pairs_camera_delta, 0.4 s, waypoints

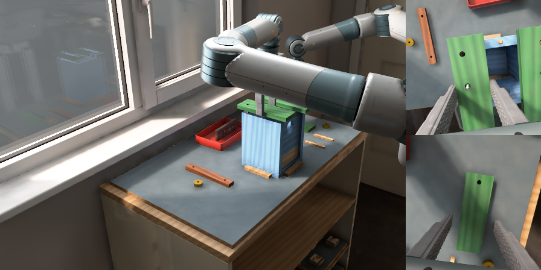R 362 -106 1776, 4 89 45, 65 -37 67, 76. L 201 -86 1397, 4 89 45, 65 -37 66, 58. Base. Camera 816, -4 -89 -45

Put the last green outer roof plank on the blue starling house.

L: position x=+1 y=+11 z=+6 grip=-11 | base forward=+0 left=+0 turn_left=+0.0
